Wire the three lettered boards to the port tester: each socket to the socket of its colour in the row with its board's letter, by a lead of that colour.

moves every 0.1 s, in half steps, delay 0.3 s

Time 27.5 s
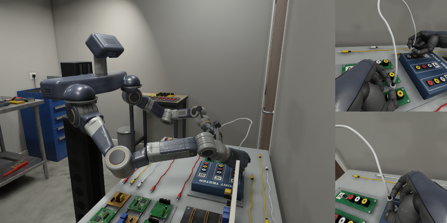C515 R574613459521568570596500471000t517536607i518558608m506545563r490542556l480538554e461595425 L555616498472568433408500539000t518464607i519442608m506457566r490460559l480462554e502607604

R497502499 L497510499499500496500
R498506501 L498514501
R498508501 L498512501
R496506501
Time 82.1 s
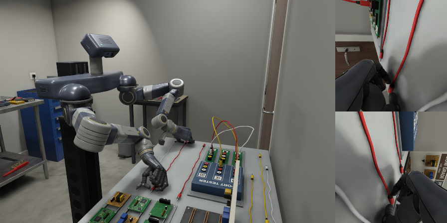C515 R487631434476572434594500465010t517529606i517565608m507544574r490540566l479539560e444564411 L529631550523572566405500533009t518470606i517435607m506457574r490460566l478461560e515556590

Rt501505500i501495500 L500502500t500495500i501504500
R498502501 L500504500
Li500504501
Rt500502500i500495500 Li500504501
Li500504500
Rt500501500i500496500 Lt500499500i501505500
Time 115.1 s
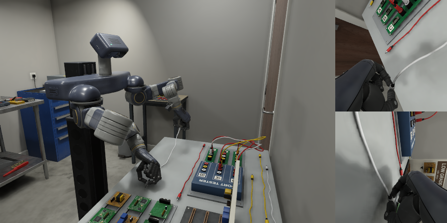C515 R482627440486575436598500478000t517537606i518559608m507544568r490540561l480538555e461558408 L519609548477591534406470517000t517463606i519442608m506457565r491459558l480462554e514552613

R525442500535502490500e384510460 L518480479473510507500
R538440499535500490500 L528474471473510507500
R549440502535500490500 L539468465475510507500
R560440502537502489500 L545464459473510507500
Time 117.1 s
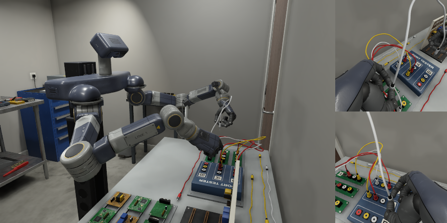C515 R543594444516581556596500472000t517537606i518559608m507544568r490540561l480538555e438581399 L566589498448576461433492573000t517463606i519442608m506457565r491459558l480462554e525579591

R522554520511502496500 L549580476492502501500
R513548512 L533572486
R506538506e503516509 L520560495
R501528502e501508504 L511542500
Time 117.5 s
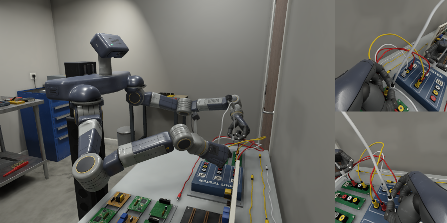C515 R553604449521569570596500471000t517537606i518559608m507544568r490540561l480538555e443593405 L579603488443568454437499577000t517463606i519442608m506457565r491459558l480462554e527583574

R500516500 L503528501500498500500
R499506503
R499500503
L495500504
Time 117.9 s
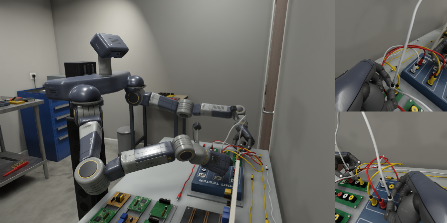C515 R554613450521568570596500471000t517537606i518559608m507544568r490540561l480538555e443598407 L584615486443568454437500578000t517463606i519442608m506456565r491459558l480462554e527582564

hold
hold
hold
hold
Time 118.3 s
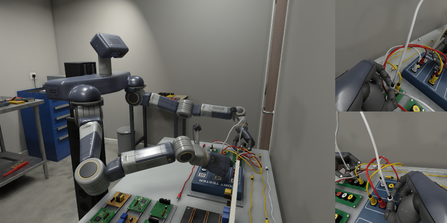C515 R554613450521568570596500471000t517537606i518559608m507544568r490540561l480538555e443599407 L584616486443568454437500577000t517463606i519442608m506456564r491459558l480462554e527583563

hold
hold
hold
R499498503497500499500 L494502502502500499500
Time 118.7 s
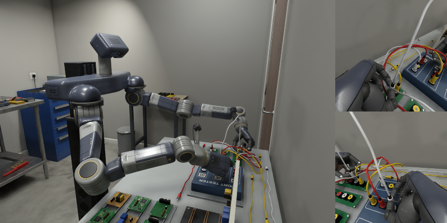C515 R554613450521568570596500471000t517537606i518559608m507544568r490540561l480538555e443598407 L584616486443568454437500577000t517463606i519442608m506456564r491459558l480462554e527583563

R499498504495500498500 L494504502
R498502505 L496506501501500497500
R497506503 L496510501
R498508501 L494512502
R498510501 L494512500
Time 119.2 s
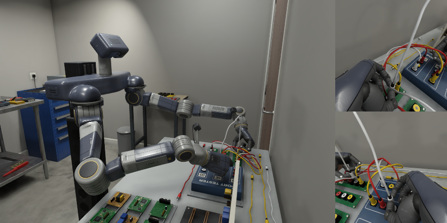C515 R555613451522569569596498471000t517537606i518559608m507544568r490540561l480538555e443598407 L584617487444569455437499577000t517463606i519442608m506456564r491459558l480462554e527583563

R498510501 L496512501
R498512501 L496516501
R499516503 L496522499
R501518502 L496520499
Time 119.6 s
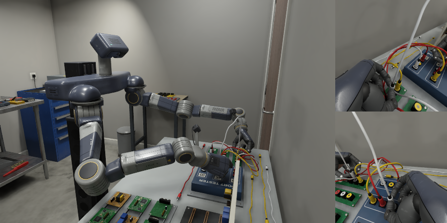C515 R554615451522569569596498471000t518537606i518559608m507544568r490540561l480538555e442599408 L584618487444569455437500578000t517463606i519442608m506456564r491459558l480462554e527584563

L496516499
R499510503
hold
R499510503
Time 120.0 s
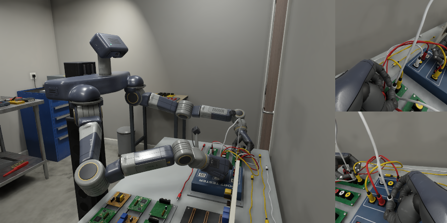C515 R554616451523569569596498471000t519537606i519558607m507544568r490540561l480538555e442601408 L584620487444570455437500578000t517463606i519442608m506456564r491459558l480462554e526584562

hold
hold
hold
R499504503t502519488i504481488l499500500 L497506499t501495496i502512492m500500507r499501504l500500503
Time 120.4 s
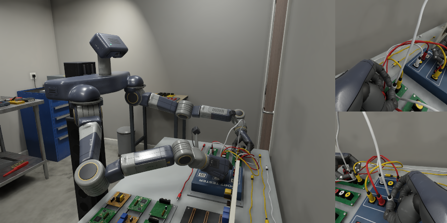C515 R554617451523569569596498471000t519537606i519558607m507544568r490540561l480538555e442601408 L584620487444570455437500578000t517463606i519442608m506456564r491459558l480462554e526584562

R498498501t500506497i501494497l499500500 L497500499t500508500i498493500m500500509
R499496503t500499500i500501500l501500500 L497498499t500509500i498491500m500499511l500500503
R497496503498498501500t500498500i500503500l501500500 L496496501500500500500t500508501i498489501m500499511r500500502
R497492503490494501500t500496500i500504500 L497492503506498494500t500502501i499497501r500500502
R499490503479488501500t500495501i499504500 L496488501514498485500i500501500m500500502r500500504l500499502
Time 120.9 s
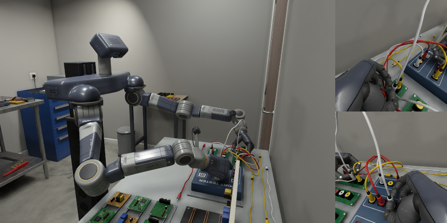C515 R555616450522569569596498471000t518536607i518558608m507544568r490540561l479538555e442600408 L584621487444570455437499578001t518465606i520444606m506456570r490460561l479462557e526584562

R501488502465482502500t500496500m500500501r500500501l500500501e530450489 L494486500520500474500t500493497i501508497m500501497r500500501l500499500e503496537
R501486502453474504500m500500503r500500502l500500502e540434488 L494484500528500465500t501487494i502513494m500501495r500499498l500499498e504484541
R499482503446470504500t499499499m500500505e547428494 L494480500534498458500t501486494i502513494r500500497l501500497
R499482504443470505500r500500502e547430501 L494478500535498456500t500504502i499495503r500500502l500500502
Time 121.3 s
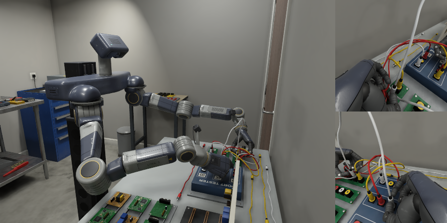C515 R554616450519574564597497475006t518532607i518562608m507544568r490540561l479538555e444597407 L584620487448575459436499577011t518471607i517435608m506455579r490460564l479462558e526585565

R500482506443470505500r500500502l500500501e547432507 L493478498535500456500t500506503i499493503m500501498r500500502l500500502
R498484507446470504500m500500502r500500502l500500501e544440512 L493480498532500459500t500508503i499492503m500501498r500500502
R499490503459476504500r500500502e534452511 L496486499526498465500t500503502m500501498r500500501l500500501
R499494503471484502500l501501501 L496492499519498476500i499500500
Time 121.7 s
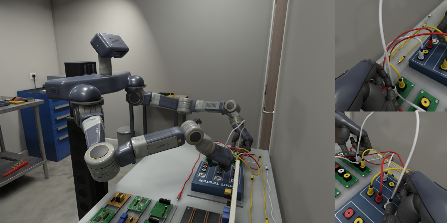C515 R555613449505594533600495498008t518530606i518564608m507543573r490540563l479538557e453582405 L585617487473594479435499576000t518464604i519442605m506456576r490460563l479461557e528580574

R498496501484492502500r500500502 L497496499511500488500t500499500i500501500m500500501r500500501
R499498503l500501501
hold
Rl500500501
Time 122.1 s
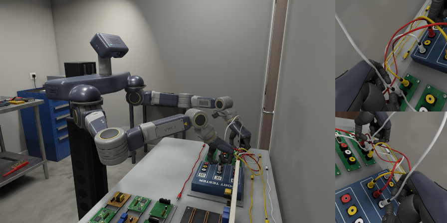C515 R554611449500600502599500517008t517530606i518564608m507543574r490540565l479538558e460572407 L585615488498600499434500576009t518470607i517435608m506457574r490460566l478461560e529573575

hold
Rt500504500i500496500
R498504501501500497500i501495500
R497508499t500504500i501495500
R497506499501500497500i501495500
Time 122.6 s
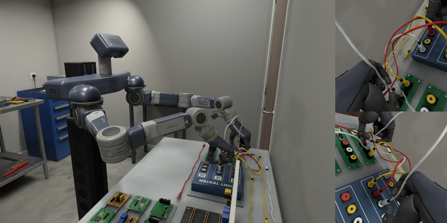C515 R554611449499600499598501518008t517530606i518564608m507543574r490540566l479539559e461571408 L585615488500600500435500576008t518470607i518436608m506457575r490460566l478461560e529572575

Rt500502500i500495500
Rt500502500i500495500
Rt500502500i500495500
R497502503t500503500i500500499
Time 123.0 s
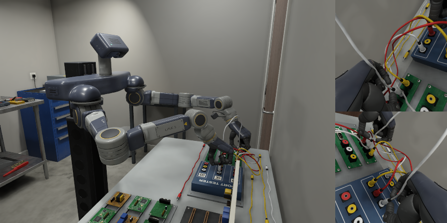C515 R555612449500600500598500518001t517535606i519558608m507543574r490540567l479539559e460572407 L585615488500600500435500576008t518470607i518436608m506457575r490460566l478461560e529572575

R497506503t500501499i500497498m500500499r500501499
R496514501t501504498i501495497m500500497r500500497l500501498
R496522501i501494498l501500497
R496528501m500500497r500500497l501501497
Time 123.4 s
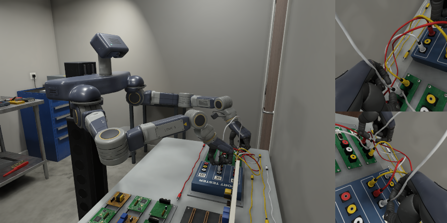C515 R555612449501600500598499518000t517536607i519554608m507543574r490540567l479539559e459572407 L585615488500600500435500576008t518470607i518436608m506457575r490460566l478461560e529572575

R497536499m500500497r500500497l501501497 L498500501
R497546499m500500497r500500497
R496552499m500500497r500500497l500500498
R494546502
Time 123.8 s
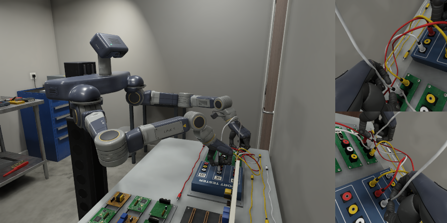C515 R555614449502600501598498518000t517536605i519554606m507544571r490540563l479539556e459574407 L585614488500600500435500576008t518470607i518436608m506457575r490460566l478461560e529572575

Rm500500497r500500497l500500498
hold
Rm500500497r500501498l500501498
R494540502
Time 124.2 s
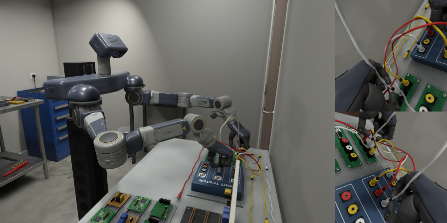C515 R555616449503600501598497518000t517536603i519555605m507544568r491540560l479540554e459576407 L584614488500600500435500576008t518470607i518436608m506457575r490460566l478461560e529572575

R494526502
R494508502m500501498r499501499l500501499e502490499
R494492502
R492480503
R492478503r500502499
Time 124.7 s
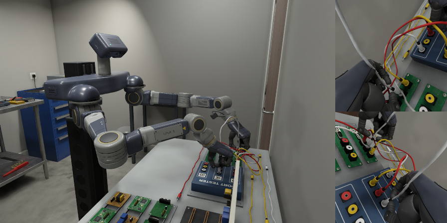C515 R555615449502600501598497518000t517536604i519555605m507544564r491541557l479541552e459576408 L585615488500600500435500576008t518470607i518436608m506457575r490460566l478461560e529573574

Rt501505498i501494497
hold
hold
hold
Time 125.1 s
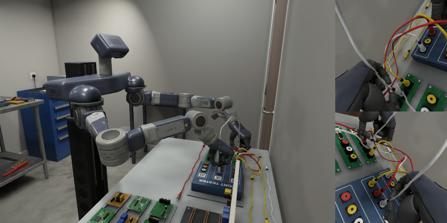C515 R555613449500600500598500518000t518537606i519553608m507545562r490542556l478542551e460573407 L585615488499600500435500576008t518470607i518436608m506457575r490460566l478461560e529572575

hold
L496498501t500501500
L496496501
hold
L498500501
L498514501
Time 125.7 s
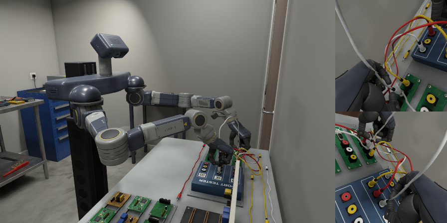C515 R555612449501600500598499518000t518538606i519554609m507545562r490543556l478542551e460572407 L585615488500600500435500576008t518470607i518436608m506457575r490460566l478461560e529572575

L496528501500502500500
L496528501
L499516503
hold
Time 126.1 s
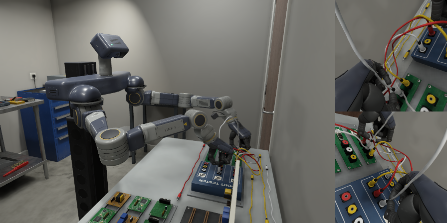C515 R555612449501600500598499518000t518538606i519554609m507545562r490543556l478542551e459572407 L585616488500600500435500576009t518470607i518436608m506457575r490460566l478461560e529573575

hold
L496500501
hold
hold
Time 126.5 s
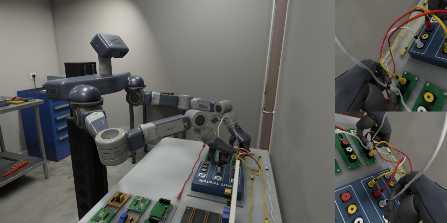C515 R555612449501600500598499518000t518538606i519554609m507545562r490543556l478542551e459572407 L585620488499600500435500576009t518470607i518436608m506457575r490460566l478461560e528575575

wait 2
Lt500495500i501506500
hold
Li501506500
Li500506500
Lt500501499i500501499
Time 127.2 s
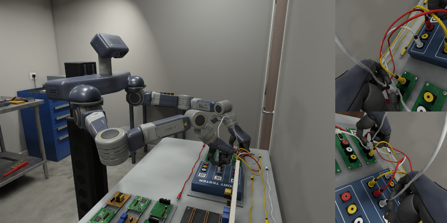C515 R555612449501600500598499518000t518538606i519554609m507545562r490543556l478542551e459572407 L585620488499600500435500576007t518470607i518437608m506457575r490460566l478461560e528575575

Lt501491494i502511493m500500498r500500499l500500499
Lt503479487i505520485m500500497r500500497l501500497
Lt504473481i506525479m500500497
Lm500500497r500500497l501499497
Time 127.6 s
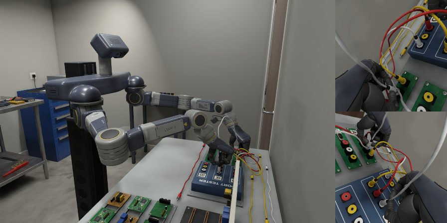C515 R555612449501600500598499518000t518538606i519553609m507545562r490543556l478542551e459572407 L585620488499600500435500576002t518467607i519443608m506457575r490460566l478461560e528575575

Lt504475483i506525481m500500497r500500497l501499497
Lt503479486i505522484m500500497
Lt502482489i504520487m500500497r500500497l500500498
Lt502485492i504517490m500500497l500500498
